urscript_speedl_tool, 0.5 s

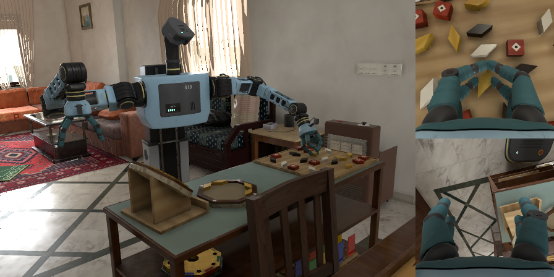R -436 280 1202, 0 100 0, 89 0 46, 112, tips 19 -66 131, 19 66 131, -19 66 131, -19 -66 131. L 484 476 1641, 28 80 -54, -89 0 -46, 0, tips 19 9 127, 19 -3 125, -19 -18 130, -19 18 130. Base. Camera 1342, -1 24 97, 100 4 0

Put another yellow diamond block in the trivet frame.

speedl(in_tool([0.000, 0.000, 0.000, 0.00, 0.00, 0.00]), a=5) # right
rq_move(0) # right
set_thumb([0.000, 0.000, 0.000]) # right
set_index([0.000, 0.000, 0.000]) # right
set_middle([0.000, 0.000, 0.000]) # right
set_ring([0.000, 0.000, 0.000]) # right
speedl(in_tool([0.010, 0.000, -0.016, 0.00, 0.00, 0.00]), a=5) # left
rq_move(207) # left
set_thumb([0.000, 0.000, 0.000]) # left
set_index([0.000, 0.000, 0.000]) # left
set_middle([0.000, 0.002, 0.000]) # left
set_ring([0.000, 0.000, 0.000]) # left
set_base([0.000, 0.000, 0.000])
